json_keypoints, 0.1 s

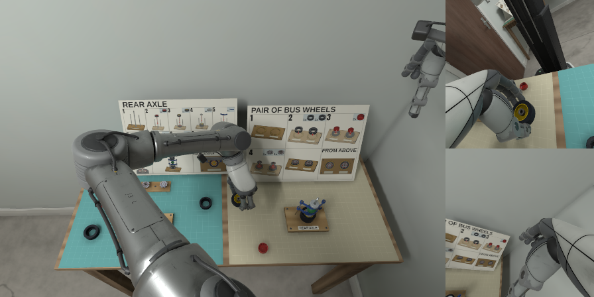R 605 47 554, 0 0 -100, 100 0 0, 104, tips 9 -10 133, 25 112 135, 7 113 135, -11 113 131. L 459 338 112, 0 0 -100, 56 83 1, 42, tips 14 -21 134, 26 -79 135, 7 -79 135, -11 -44 63. Base. Camera 80 224 908, 55 25 -80, 40 -92 -1
{"right": {"points": [605.0, 47.2, 673.8, 542.9, 46.9, 553.9, 666.6, 46.9, 553.6], "thumb": [8.8, -10.0, 133.1], "index": [24.9, 112.2, 134.9], "middle": [6.5, 112.7, 135.3], "ring": [-11.4, 113.1, 131.3]}, "left": {"points": [458.3, 337.6, 231.9, 476.0, 363.7, 112.1, 441.5, 312.5, 111.7], "thumb": [13.7, -21.0, 134.1], "index": [25.7, -78.9, 135.3], "middle": [7.1, -79.1, 135.4], "ring": [-10.7, -44.2, 62.8]}, "base": [0.0, 0.0, 0.000]}

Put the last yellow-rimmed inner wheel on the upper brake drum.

{"right": {"points": [605.7, 47.0, 673.5, 543.5, 46.8, 553.7, 667.2, 46.8, 553.3]}, "left": {"points": [473.6, 293.1, 260.8, 486.5, 312.7, 140.8, 460.2, 273.6, 140.8], "thumb": [14.7, -37.7, 131.2], "index": [24.7, -70.7, 133.7], "middle": [6.9, -69.7, 132.7], "ring": [-10.7, -45.2, 60.8]}, "base": [-0.1, 0.0, 0.000]}
